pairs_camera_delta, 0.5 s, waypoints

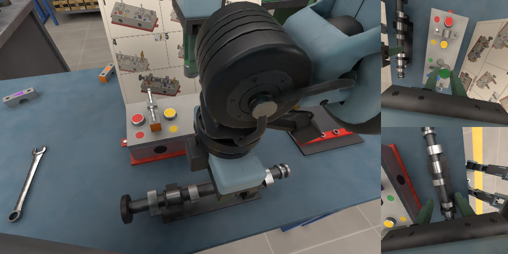R 40 84 302, 0 62 78, 24 76 -61, 54. L 2 -123 341, -1 63 78, -23 -76 61, 29. Base. Head 8 51. Camera 1232, 0 -63 -78

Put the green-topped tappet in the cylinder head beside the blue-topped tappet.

R: position x=+0 y=+0 z=+0 | L: position x=+21 y=+46 z=+44 rotation rx=+0.0 ry=+0.1 rz=-0.2 grip=-29 | base forward=+0 left=+0 turn_left=+0.0
